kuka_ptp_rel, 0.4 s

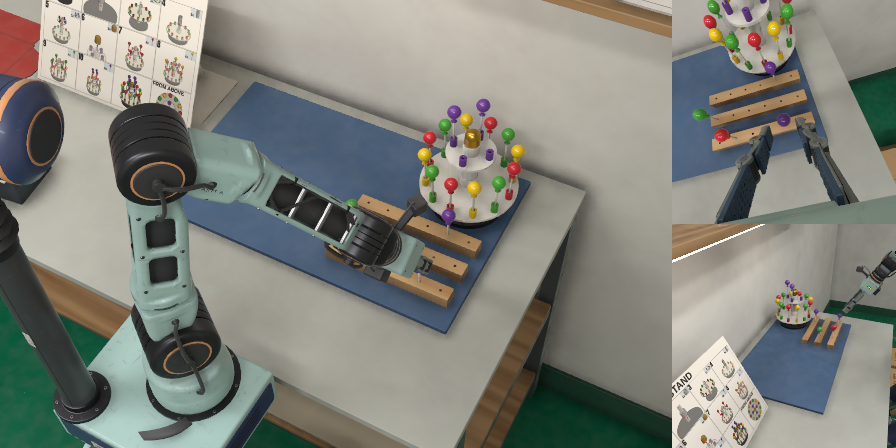R joints 35 1 -9 140 59 26 -95, 384 -200 149, 53 0 -85, -1 -100 -1, 39. Torso joints 305. Base. Camera -441 -613 1421, 51 35 -78, 50 -87 -6

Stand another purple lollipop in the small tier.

PTP_REL {A1 -0.21, A2 5.88, A3 1.82, A4 -0.13, A5 13.14, A6 -3.03, A7 -12.08}
